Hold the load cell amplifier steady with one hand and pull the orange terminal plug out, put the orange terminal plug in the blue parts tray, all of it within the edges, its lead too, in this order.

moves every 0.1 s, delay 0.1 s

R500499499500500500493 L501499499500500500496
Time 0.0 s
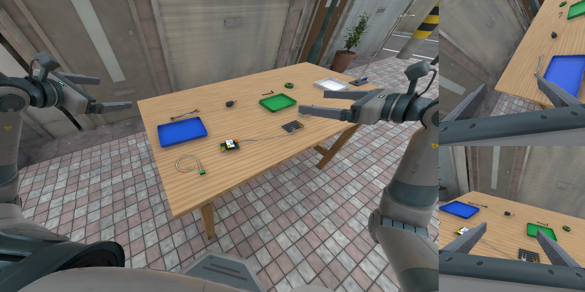C546 R578564362450536579583493556128e624616276 L405562375519545587581544460128e350597282

R497502500500498499500 L507502497499502500500
R491506501499494498488 L518506496498504499494
R482512502498488497500 L534513493495508499500
R474518504497483496488 L550519491493512498493
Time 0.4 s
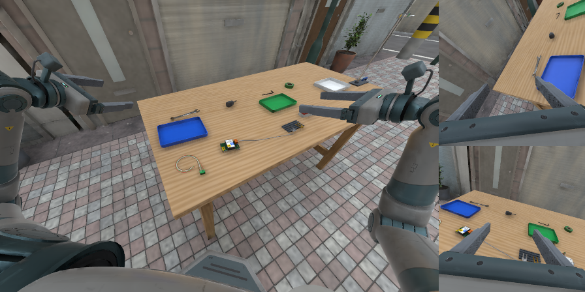C546 R577565363448537577581492558109e624616277 L408564374521546586580543457118e350597283

R469522505497479495500 L561523488491515498500
R466525505496477494488 L568526486490517497493
R466526505496476494500e487495519 L570528485490518497500
R466526504496475494488e485493521 L572528485489518497493
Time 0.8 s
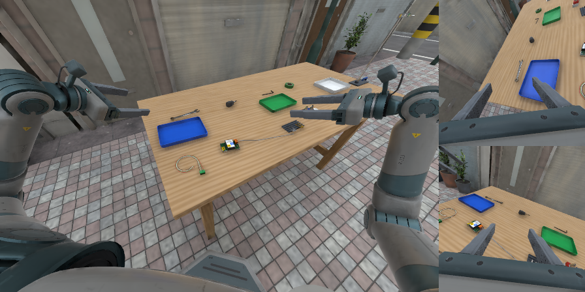C546 R567572365435543563566491575085e622616279 L426571371535553577573536442104e351594286

R466525504496475494500e483492524 L572528484489518497500
R466525504496475494488 L573528484489518497493
R466525504496475493500 L573528484489519497500e535521541
R466525504496475493487 L573527484489519496493
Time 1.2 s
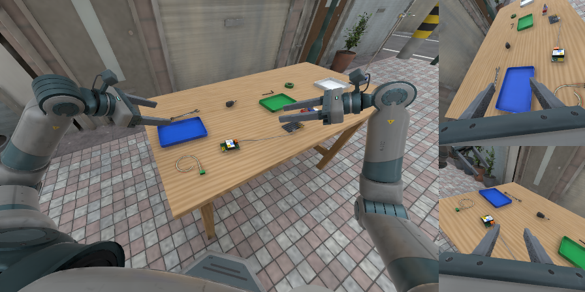C546 R556580366424550541543491590061e617613286 L448580367549560563562527426090e355594296

R466526504496476493500e485482526 L573527484489519496500
R466527503496476493494e489479524 L572527483490518497494
R466528502496476494500e492475524 L571528484490518497500
R465529500496476494500e490475524 L570529485490517497500
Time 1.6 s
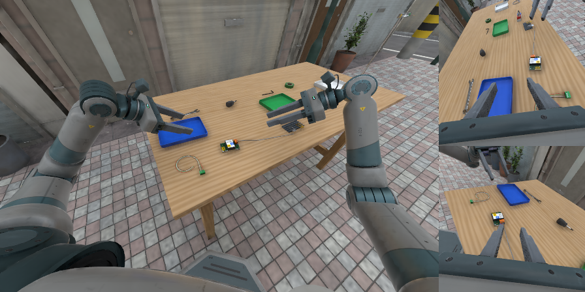C546 R545588368420557518517493598042e612608294 L470589362562564545547515413077e368601308

R464531499496476494500e488474525 L568530488490517497500
R464532497496476493500e484475525 L565531490491516497500
R467530496497479494500e483477524 L557529492493513498500
R472525496498482495500e485479520 L547525494494510498500
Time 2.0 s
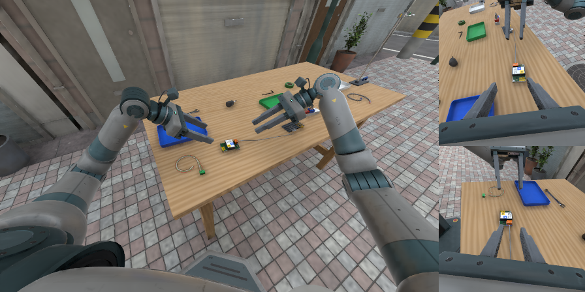C547 R534598368422563494490498599042e609600301 L491599359570566526531505405077e383610316

R480517496499488497500e490484514 L532517496496507499500
R489509497 L518510497
L508504498
hold
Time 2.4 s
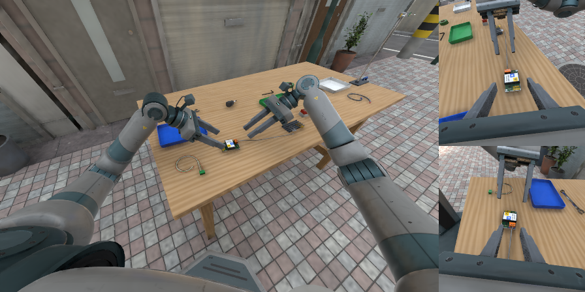C547 R528604367426565483477500597042e605595306 L501605358573567518524500403077e393614319

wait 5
L500498498
R500498498
hold
hold
R501499499
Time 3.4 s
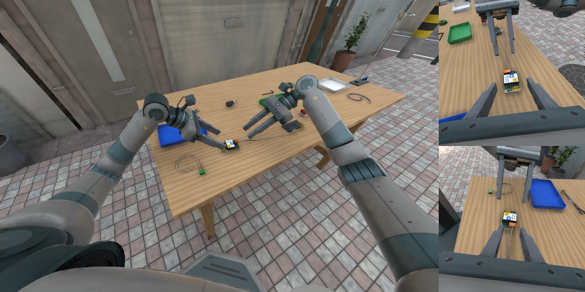C547 R527604367426565483477499597042e606595306 L501605358573566517524500403077e393615319

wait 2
R496503498 L505503501
R489509497500500499500 L511509503
R481517495 L519517505
R476522494 L524522506
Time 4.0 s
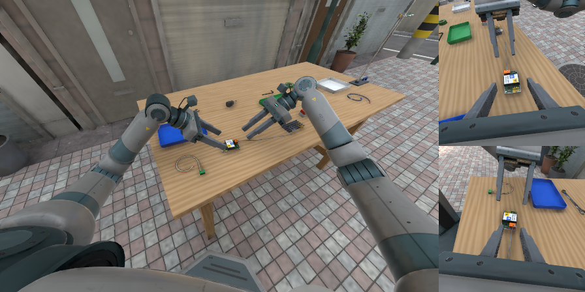C546 R526605367426565483477500597042e605596306 L503606358573566517524500403077e394615320

R475523493 L525523506
R477520494 L524521505
R483514495500500500500 L518515503
R489508496
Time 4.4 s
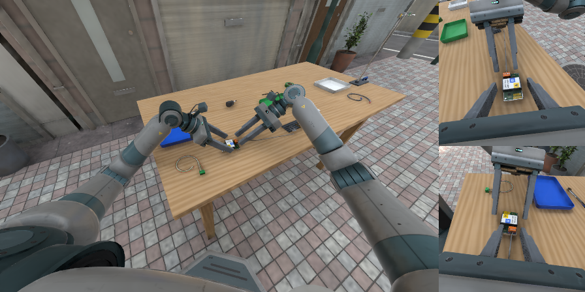C547 R518612365427566482477500597042e602600306 L510613360573567517523500403077e400619319

L505503500
R498501498500500500460 L502500500501500500460
R500499499500500500460 L501499499501500500460
R500499499500500500463 L500499499501500500460
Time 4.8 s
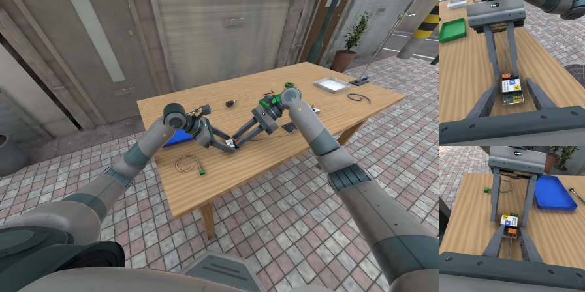C547 R516614365427566482477500597022e601601306 L512615361573567517523500403056e402621319

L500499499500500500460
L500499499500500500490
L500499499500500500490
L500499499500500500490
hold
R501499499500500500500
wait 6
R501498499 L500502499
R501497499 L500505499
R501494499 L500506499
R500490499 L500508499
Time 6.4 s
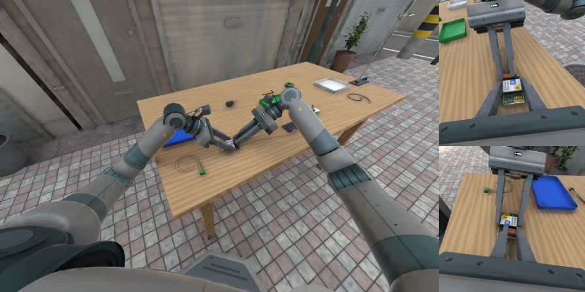C546 R516614365427566482477500597019e600601306 L512615361573566518523500403049e402621319

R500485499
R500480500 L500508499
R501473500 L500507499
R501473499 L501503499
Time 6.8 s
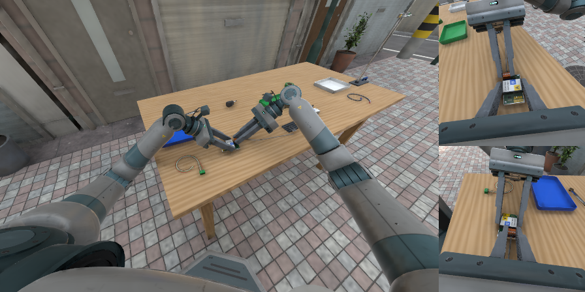C546 R516611365427566482477500597019e601600307 L512615361574565518523500403050e401621318

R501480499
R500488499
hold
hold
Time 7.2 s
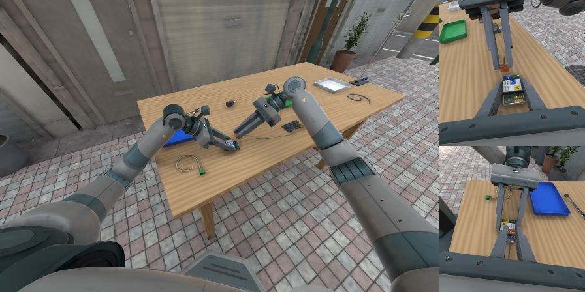C546 R517604365427566482476500597019e601596308 L512615361574565518523500403049e402621319

hold
hold
R497489500500501500500 L501501499500500501527
R492478501500502500500 L500499499
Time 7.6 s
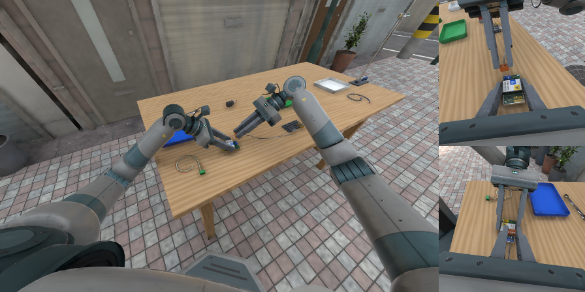C546 R517604365427566482476500597019e601596308 L512615361573566518523500403052e402621319

R488468502500503501500 L496491498
R485462501500503501500 L489483496
R482453502500505501500 L479474493
R478443503500506501500e485472517 L471467490
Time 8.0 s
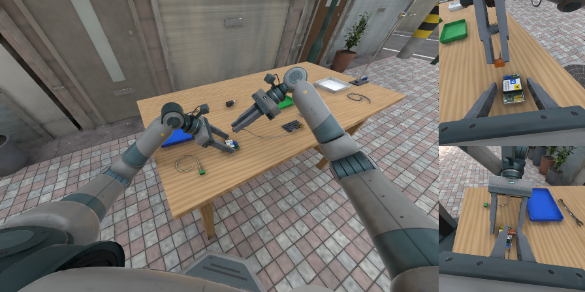C547 R513595365426565484479501598019e600592311 L510613360573566518523500403076e401620319

R474434504500507501500e481466520 L461463487
R471430505501507501500 L454463482500500501500
R467429505501507502500 L447468477
R464431506501507502500 L444473473499500502500e452478482
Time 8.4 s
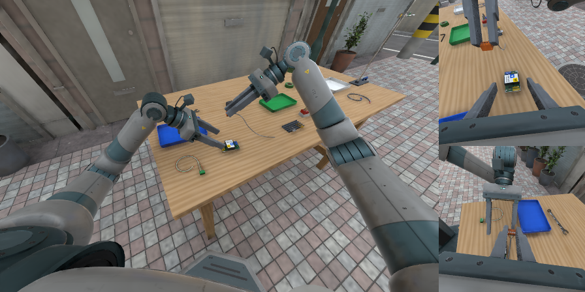C547 R505576367425565489486500599019e595583316 L498602357573566518524501403076e392614319

R459435506500507502500 L442477471e449478474
R454440507500507502500 L441479470499500503500e448477470
R448449508500507502500 L441480469
R443457509501507501500 L442481469499501503500
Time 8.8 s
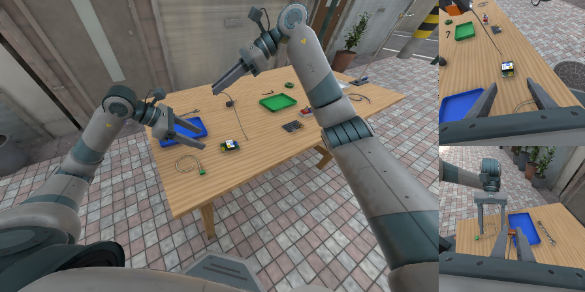C547 R492556370423564495493500600019e587569322 L480595348571568518524500403076e376607312

R437466509501507501500 L445483471
R433473510501507501500 L450484473499501502500
R429482511501506501500 L460487478
R426487511501506502500 L470489483
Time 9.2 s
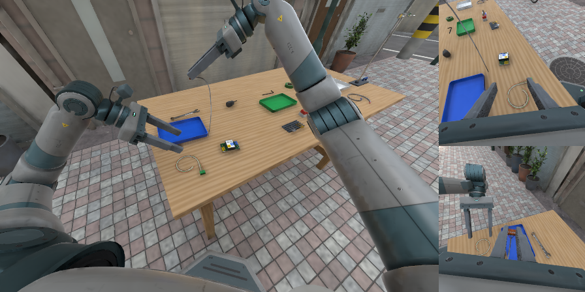C546 R473546373423563500500500600019e573558326 L463590340570569518524500403076e360598300

R425493512501505502500e437481503 L482493490
R424495512501505502500
R426497511500505501500 L497498497
R430498510501505501500e445472494 L499499498500500501500
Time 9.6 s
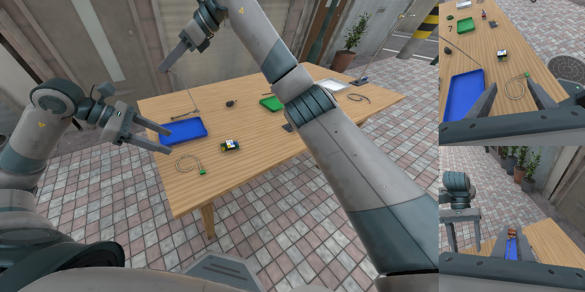C546 R450543378422562504505500600019e556551327 L457588337570570517524500403076e354594292

R440499508501505501500e456470493
R452498507e465471492 L501499498
R462498507501503501500
R470498505501503501500
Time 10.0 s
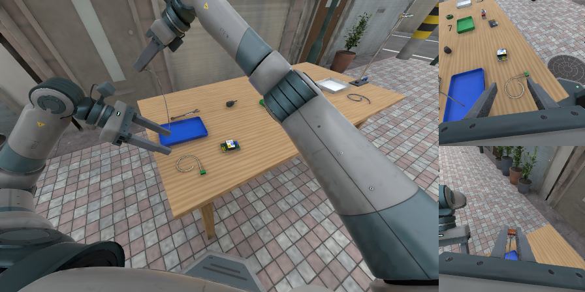C546 R431543380422562507509500600019e541542325 L457588337569570517524500403076e354594292

R479499503
hold
hold
hold
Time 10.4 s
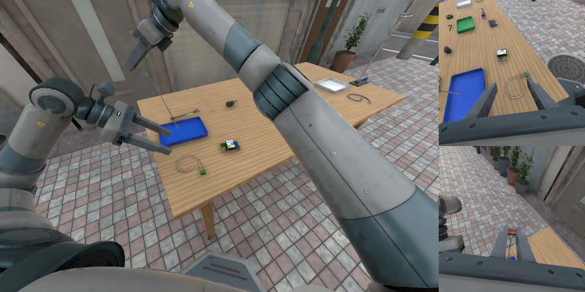C546 R424543382422561509511500599019e534538323 L457588337569570517524500403076e354594293

hold
hold
hold
hold
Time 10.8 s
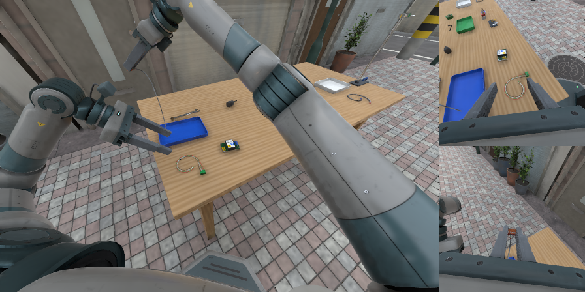C546 R424543382422561509511500599019e533538323 L457588337569570517524500403076e354594293

R502498498
hold
hold
hold
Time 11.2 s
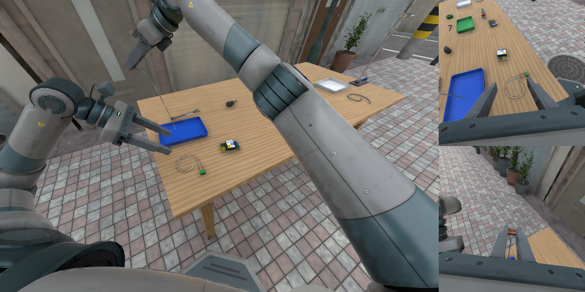C546 R424543382422561509511500599019e534538323 L457588337569570517524500403076e354594293

hold
hold
hold
hold
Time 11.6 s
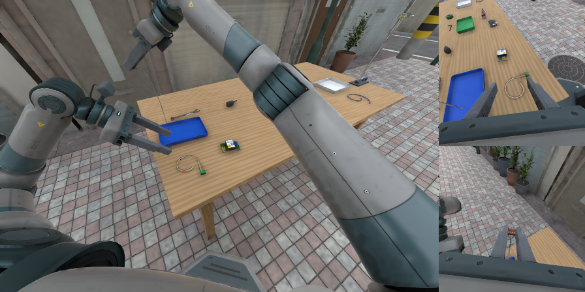C546 R424543382422561509511500599019e534538323 L457588337569570517524500403076e354594293

hold
hold
hold
hold
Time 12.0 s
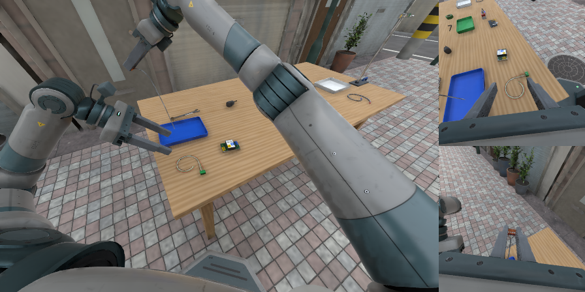C546 R424543382422561509511500599019e534538323 L457588337569570517524500403076e354594293

hold
hold
R501510497
R503523497
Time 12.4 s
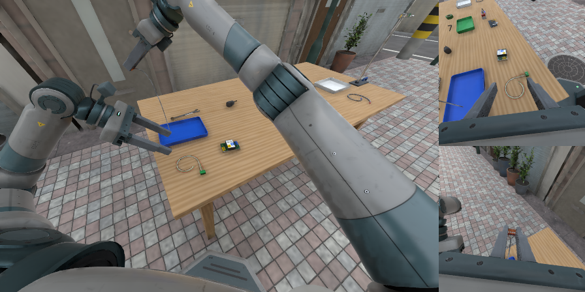C546 R424543382422561509511500599019e534538323 L457588337569570517524500403076e354594293

R510540498
R520550499499499500500
R533555500
R542555501
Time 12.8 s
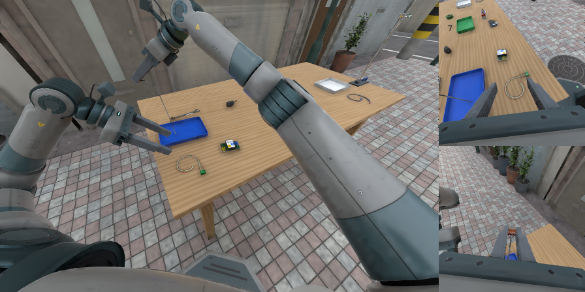C546 R427555382422561509511500599019e539546325 L457588337569570517524500403076e354594293

R540559505
R530563509
R513568512
R499570514
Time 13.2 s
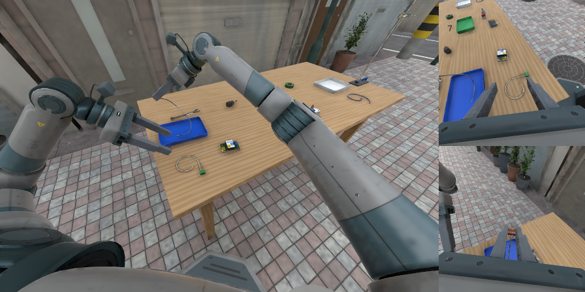C546 R438573384421561508511500599019e551561327 L457588337569570517524500403076e354594292

R491571511
R490572506e483541491
R493570500
R497567495
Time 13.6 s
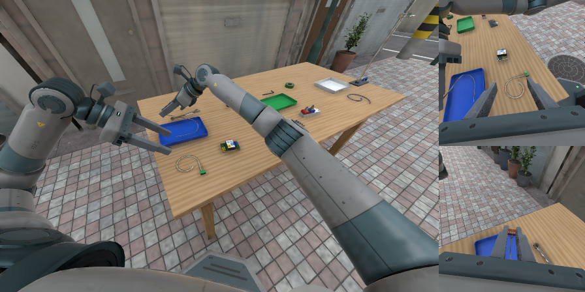C547 R436596388421561507510501599019e549573325 L457588337569570517524500403076e354594292

R499556494
R500543495
R501526497
hold
